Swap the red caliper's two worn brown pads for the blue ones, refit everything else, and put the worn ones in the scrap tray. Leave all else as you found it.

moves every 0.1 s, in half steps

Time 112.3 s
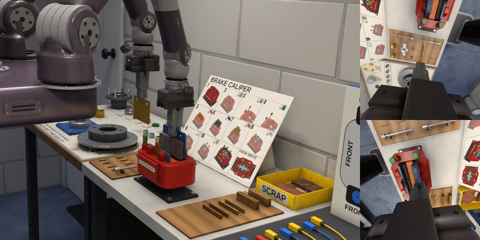C514 R500602599500600499584500554005e479486566 L474583637500600499416499446001e439468617

R497518497
R495524496
R497530497
R499534497
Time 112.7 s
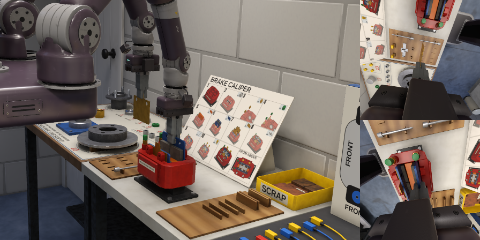C514 R499608599500600499584500554005e480491568 L474583637500600500416499446001e439468617

R499532497
R499528497
R499514497
hold
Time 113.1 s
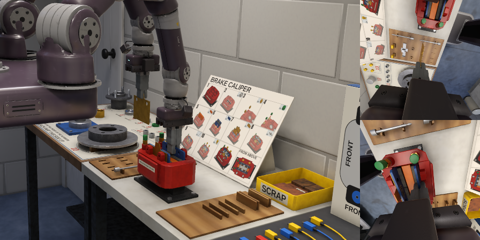C514 R499614599500600499584500554005e481496570 L474583637500600499416499446001e439468617

hold
hold
hold
R498500499500500500523
hold
